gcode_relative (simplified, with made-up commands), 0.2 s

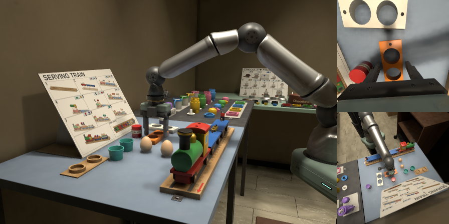R 625 -228 25, 0 0 -100, -85 53 0, 71. Camera 742 759 318, -16 -97 -20, -99 16 1

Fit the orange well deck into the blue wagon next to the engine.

G91 G1 X0.1 Y-0.2 Z-6.4
